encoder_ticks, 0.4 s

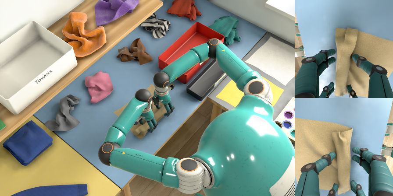R joints 103 49 -72 106 -95 88 80, 465 -65 30, -3 0 -100, -100 0 3, 41, tips 0 -29 146, 12 29 147, -12 29 147. L joints 101 47 -69 105 -97 91 81, 469 55 31, -1 0 -100, 100 1 -1, 42, tips 0 30 146, 12 -29 147, -12 -29 147. Torso joints 364. Base. Camera -197 725 1614, 40 -41 -82, -76 -65 -4
3220,2606,1225,3259,971,3050,2957,41,0,-29,146,12,29,147,-12,29,147,3201,2578,1258,3245,944,3078,2966,42,0,30,146,12,-29,147,-12,-29,147,364,0,0,2048

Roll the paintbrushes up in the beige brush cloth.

3241,2613,1241,3265,997,3072,2960,42,0,-29,146,12,28,147,-12,28,147,3222,2584,1275,3249,970,3099,2969,42,0,29,146,12,-28,147,-12,-28,147,364,0,0,2048
